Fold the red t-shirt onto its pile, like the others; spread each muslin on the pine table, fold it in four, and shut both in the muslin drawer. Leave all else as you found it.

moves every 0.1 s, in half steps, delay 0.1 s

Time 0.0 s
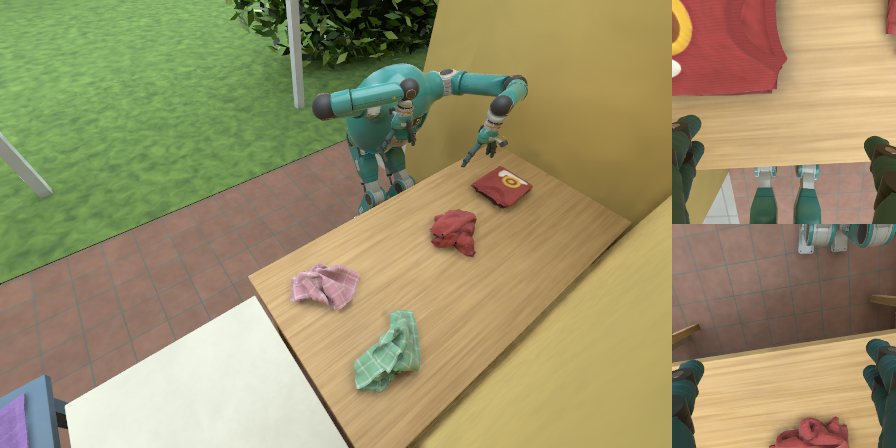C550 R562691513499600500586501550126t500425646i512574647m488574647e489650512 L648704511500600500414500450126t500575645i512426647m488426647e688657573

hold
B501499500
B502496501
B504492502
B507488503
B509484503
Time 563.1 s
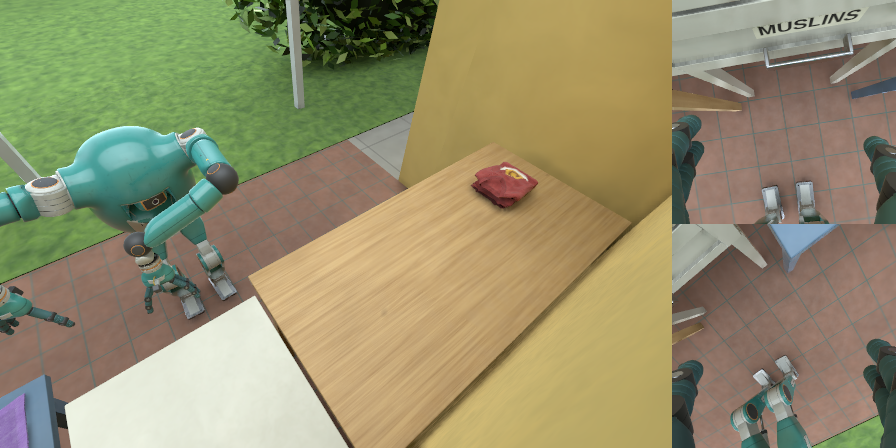C550 R299715334500600500400500491126t500425645i512574646m488574646e230659362 L370742367517595474409505459126t500575645i512426647m488426647e415662428

R503500508500498500500 L512482541506510501500
R503500508500496500500 L514480540506510501500
R503500508 L516480540506508501500
R505500507500498500500 L518480540506508501500
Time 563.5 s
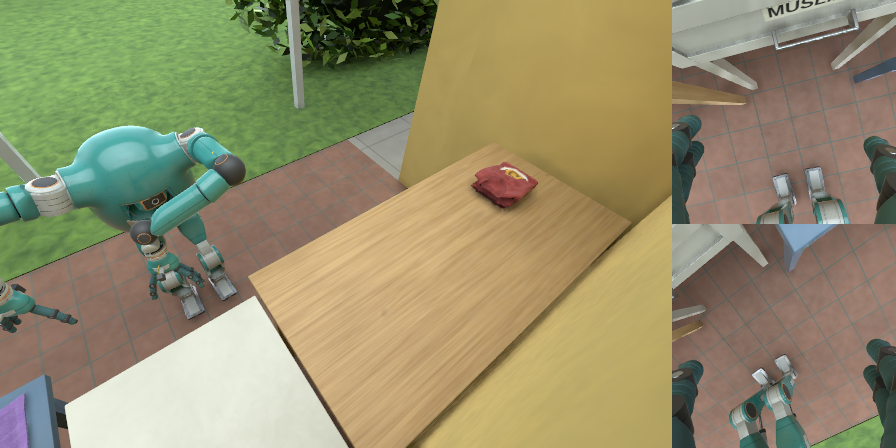C550 R300715336500600500401500490126t500425645i512574646m488574646e230659362 L372738375514596477406505466126t500575645i512426647m488426647e421658433

R505500505500498500500 L518480540506510501500
R505500507500498500500 L522480539506510499500
R503500508500496500500 L524480541506510499500
R503500508 L526478541506510501500
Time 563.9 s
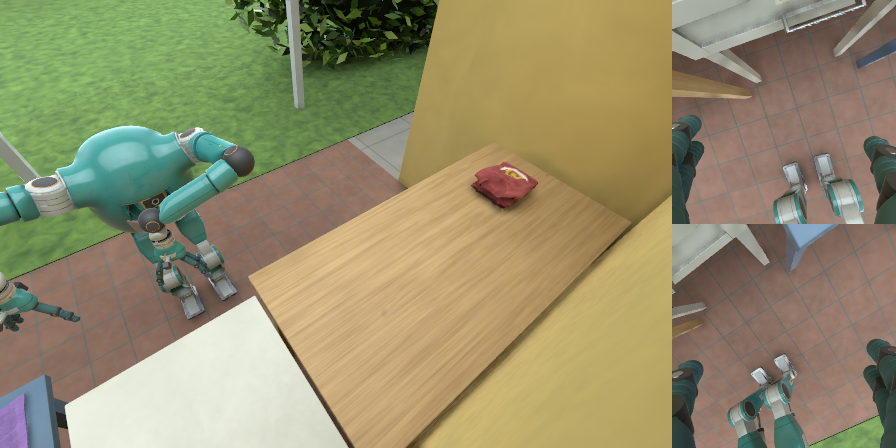C550 R301715337500600500401500488126t500425645i512574646m488574646e230659361 L377733385512597480404506474126t500575645i512426647m488426647e427655440

R505500507500498500500 L526478539506508501500
R505500507500498500500 L528478539506508501500e522480541
R505500507500498500500 L530478540506510501500e525482547
R505500507500496500500 L534476540506510501500
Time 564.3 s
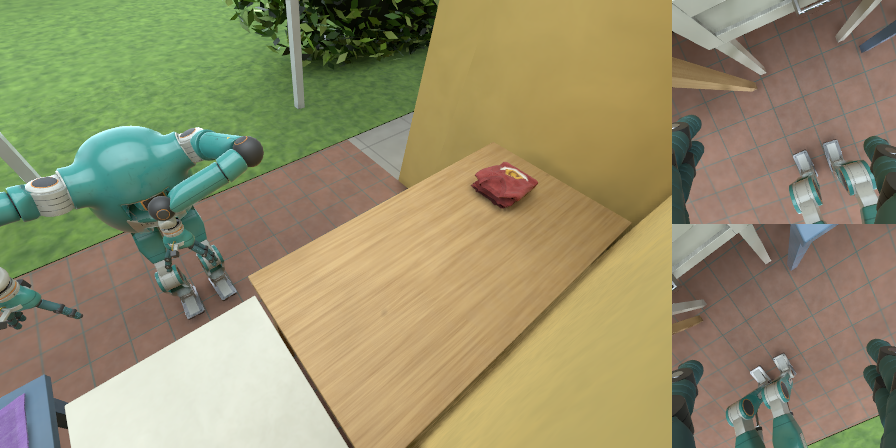C550 R302715339500600500401500485126t500425645i512574646m488574646e230659361 L382728394509598483402506481126t500575645i512426647m488426647e433652449

R505500507 L536476539506510499500
R505500507500498500500 L537476537506510499500
R505500509500498500500 L537476537506508501500
R507500509500496500500 L541474537506508501500
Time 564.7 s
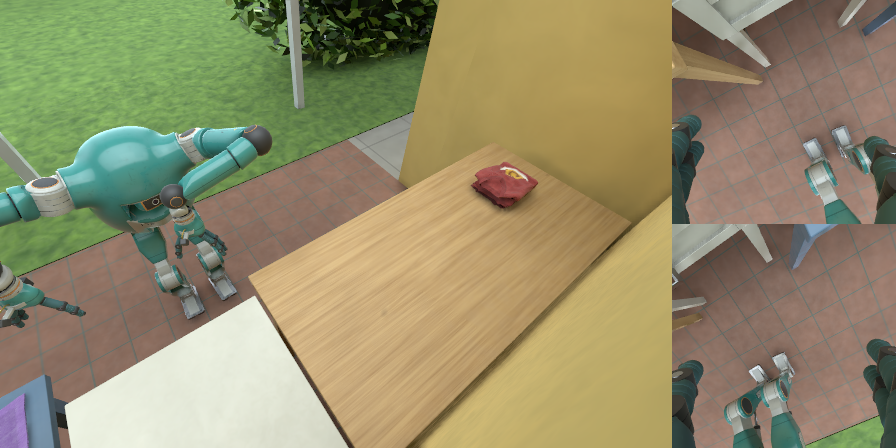C550 R303715341500600500401500484126t500425645i512574646m488574646e231659361 L389723403508599487401506489126t500575645i512426647m488426647e438650460

R507500507 L544474538506510501500
R505500507500498500500 L546474538506510499500
R505500507500498500500 L541478533506508499500e511494549
L525486519
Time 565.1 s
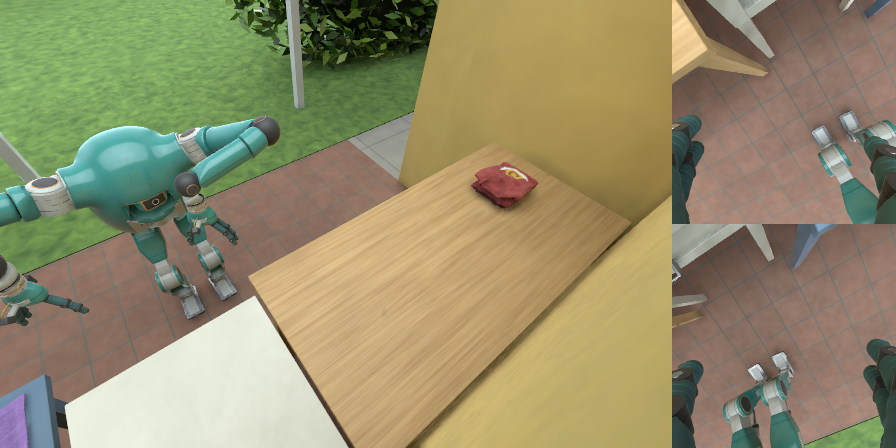C550 R304715342500600500402500481126t500425645i512574646m488574646e231659360 L398717412506599490400506496126t500575645i512426647m488426647e443650473

hold
hold
R500500500
hold
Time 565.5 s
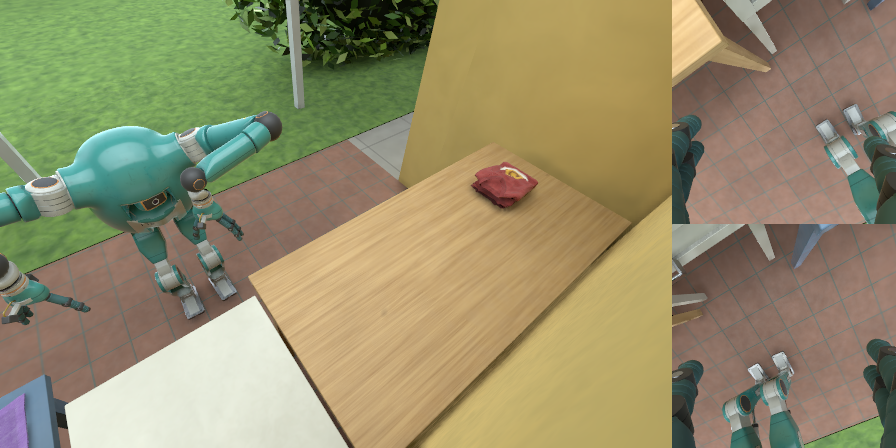C550 R304715343500600500402500481126t500425645i512574646m488574646e232659360 L401715414506599491400506498126t500575645i512426647m488426647e444649477

hold
hold
hold
hold
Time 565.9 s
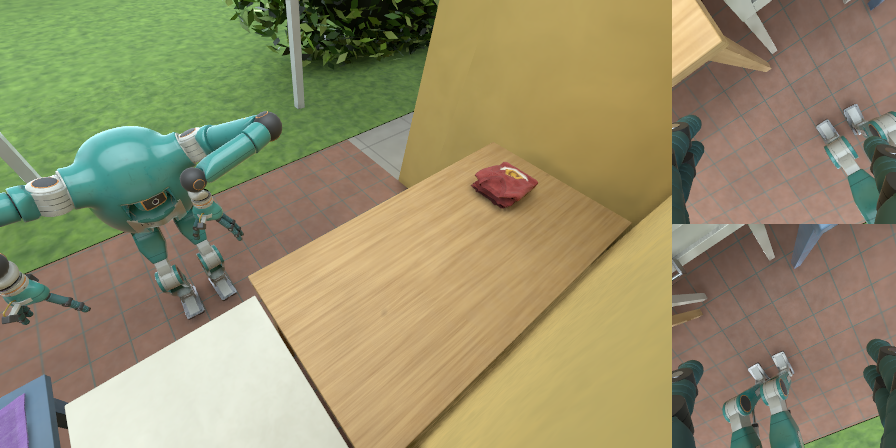C550 R305715343500600500402500481126t500425645i512574646m488574646e232659360 L401715414506599492400506498126t500575645i512426647m488426647e444649477

hold
hold
hold
hold
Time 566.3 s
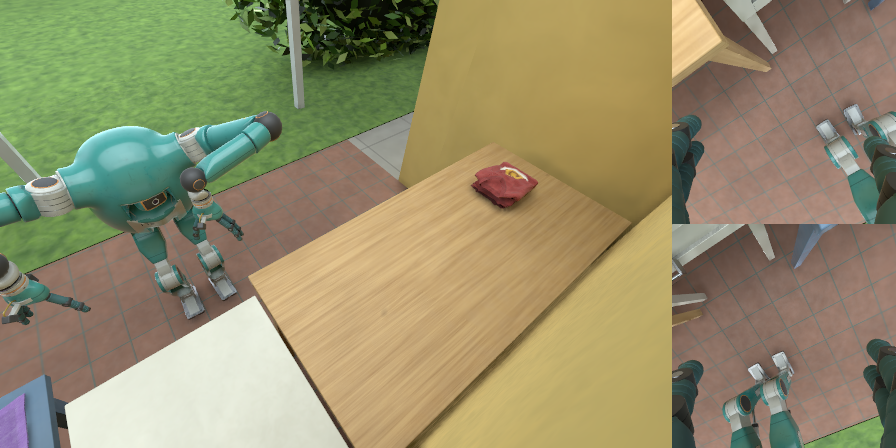C550 R305715343500600500402500481126t500425645i512574646m488574646e232659360 L401715414506599492400506498126t500575645i512426647m488426647e444649477

done
